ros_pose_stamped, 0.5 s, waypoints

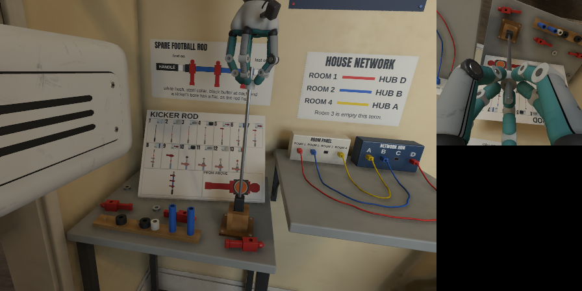R 570 -129 402, 0 0 -100, 49 87 0, 22, tips 0 -20 145, 17 -5 146, 11 15 146, -11 15 146, -19 -6 146. Base. Camera 15 -215 422, 92 25 -31, 28 -96 5
pose: {position: {x: 0.5697, y: -0.1291, z: 0.4019}, orientation: {x: 0.251, y: 0.968, z: -0.001, w: 0.000}}
gripper: {position: 0.0221}
thumb: {thumb_x: 0.0000, thumb_y: -0.0197, thumb_z: 0.1454}
index: {index_x: 0.0169, index_y: -0.0050, index_z: 0.1463}
middle: {middle_x: 0.0110, middle_y: 0.0150, middle_z: 0.1461}
ring: {ring_x: -0.0111, ring_y: 0.0152, ring_z: 0.1460}
little: {little_x: -0.0188, little_y: -0.0062, little_z: 0.1457}
base: {forward: 0.0000, left: 0.0000, turn_left: 0.000}

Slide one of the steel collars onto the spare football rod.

pose: {position: {x: 0.5669, y: -0.1005, z: 0.4608}, orientation: {x: 0.272, y: 0.962, z: -0.003, w: -0.004}}
gripper: {position: 0.0352}
thumb: {thumb_x: 0.0000, thumb_y: -0.0257, thumb_z: 0.1464}
index: {index_x: 0.0243, index_y: -0.0078, index_z: 0.1464}
middle: {middle_x: 0.0154, middle_y: 0.0214, middle_z: 0.1463}
ring: {ring_x: -0.0151, ring_y: 0.0202, ring_z: 0.1460}
little: {little_x: -0.0242, little_y: -0.0078, little_z: 0.1460}
base: {forward: -0.0001, left: 0.0000, turn_left: 0.000}
